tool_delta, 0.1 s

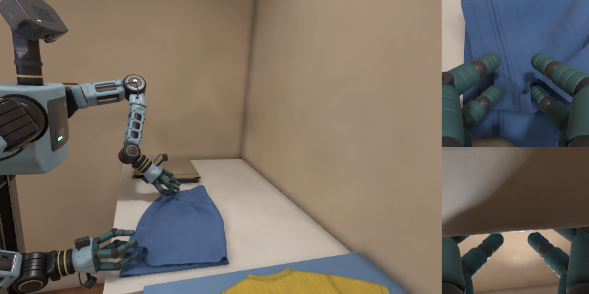R -204 440 605, 92 -14 37, -38 0 93, 29, tips 19 -23 131, 19 23 131, -19 21 131, -19 -20 131. L -156 448 983, 77 64 8, 10 0 -99, 27, tips 19 22 131, 19 -22 131, -19 -22 131, -19 22 131. Base. Camera 492, 2 26 97, 100 -7 0

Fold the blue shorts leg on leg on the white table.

R499498498500500500508t500496500i500505500m500506500r500494500 L500498499499499499509t500504500i500495500m500495500r500505500 B500500500
